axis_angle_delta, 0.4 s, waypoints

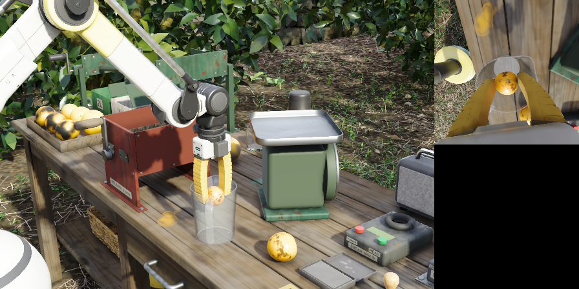R 46 -627 935, 0 0 -100, 6 -100 0, 50. Camera -1036 99 1545, 78 -53 -34, -57 -82 -3

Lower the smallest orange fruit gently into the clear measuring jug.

position: 0.0 0.0 -6.5; rotation: -0.35 -0.60 -0.72 0.7; gripper: 4.6
